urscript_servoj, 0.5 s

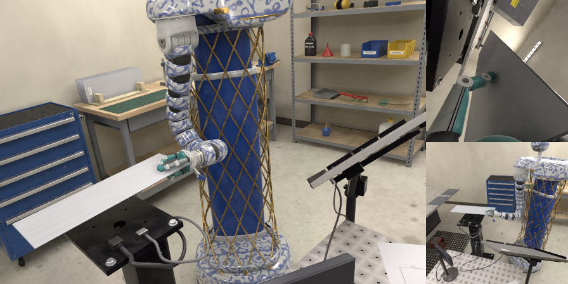R joints -36 -7 -3 33 81 25 -109, 553 -275 115, 70 -70 15, -11 10 99, 0, tips 0 -11 146, 5 1 145, -5 1 145. Torso joints 612. Camera 1598 -69 613, -93 -2 -37, 2 99 -11
servoj([-0.6317, -0.1283, -0.0524, 0.5821, 1.4079, 0.4340, -1.9038])
rq_move(255)
set_thumb([0.000, -0.011, 0.146])
set_index([0.005, 0.001, 0.145])
set_middle([-0.005, 0.001, 0.145])
set_torso([0.612])

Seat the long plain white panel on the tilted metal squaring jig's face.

servoj([-0.6816, -0.1287, -0.0408, 0.5740, 1.3685, 0.4503, -1.8658])
rq_move(191)
set_thumb([0.000, 0.017, 0.127])
set_index([-0.027, -0.015, 0.116])
set_middle([0.026, -0.014, 0.116])
